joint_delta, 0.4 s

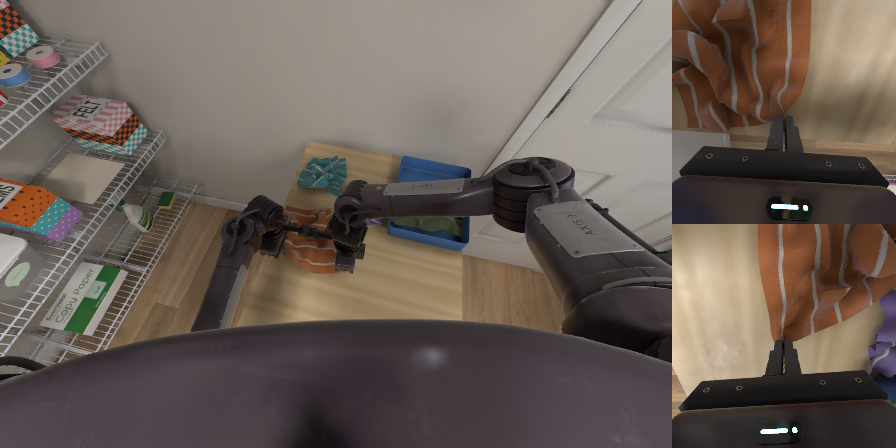R joints 65 17 -107 83 -62 -21 75, 400 -43 823, 1 0 -100, 98 -19 1, 2. L joints 2 1 -8 87 -28 -88 -70, 449 146 823, 0 0 -100, -96 27 0, 3. Torso joints 861. Base. Camera 122 -2 1554, 49 -2 -87, -4 -100 0

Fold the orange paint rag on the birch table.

R571553507673423441662498 L442475514659480456502497
